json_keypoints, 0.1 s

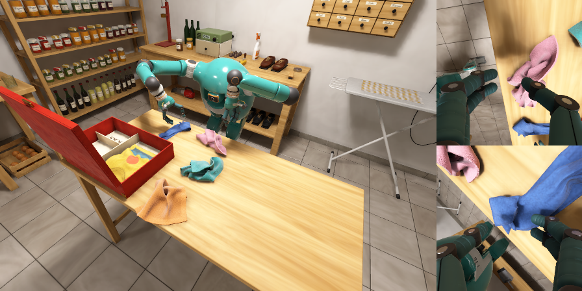R 496 -42 75, -30 35 -89, 58 -67 -46, 64, tips 0 -41 145, 12 40 146, -12 40 146. L 443 273 139, -1 -1 -100, 99 -17 -1, 35, tips 0 27 145, 12 -25 147, -12 -26 147. Base. Camera 1271 660 714, -68 -37 -63, -51 86 5
{"right": {"points": [531.6, -84.1, 181.9, 471.7, -13.6, 94.8, 520.4, -69.7, 56.1], "thumb": [0.0, -41.1, 145.2], "index": [11.5, 39.8, 146.4], "middle": [-11.5, 39.9, 146.4]}, "left": {"points": [444.0, 273.4, 259.5, 470.1, 268.0, 139.3, 416.2, 277.3, 139.7], "thumb": [0.0, 26.6, 145.2], "index": [11.5, -25.0, 146.9], "middle": [-11.5, -25.5, 146.7]}, "base": [0.0, 0.0, 0.000]}

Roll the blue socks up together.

{"right": {"points": [521.6, -71.3, 185.3, 465.4, -6.3, 91.5, 516.8, -64.3, 58.4], "thumb": [0.0, -41.3, 145.2], "index": [11.5, 39.9, 146.3], "middle": [-11.5, 40.2, 146.5]}, "left": {"points": [444.0, 273.6, 259.5, 470.1, 268.2, 139.3, 416.3, 277.4, 139.6], "thumb": [0.0, 26.9, 145.2], "index": [11.5, -24.8, 146.9], "middle": [-11.5, -25.6, 146.7]}, "base": [0.2, 0.0, 0.000]}
